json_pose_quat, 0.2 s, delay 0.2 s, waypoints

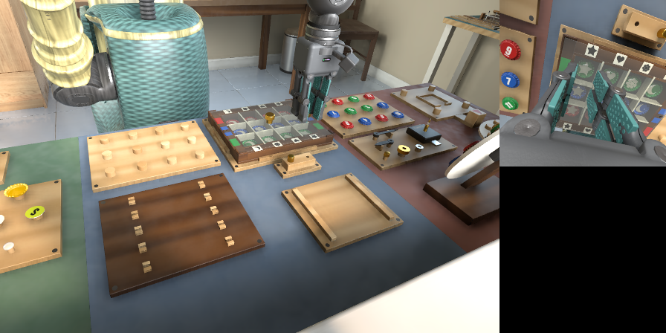R 543 238 67, 0 0 -100, 0 -100 0, 26. Camera 1049 -156 381, -70 37 -61, 41 91 7
{"arm": {"position": [0.543, 0.238, 0.067], "rotation": [0.000, -1.000, -0.002, -0.002], "gripper": 0.026}}

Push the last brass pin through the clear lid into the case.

{"arm": {"position": [0.612, 0.173, 0.067], "rotation": [-0.001, -1.000, -0.003, -0.001], "gripper": 0.025}}
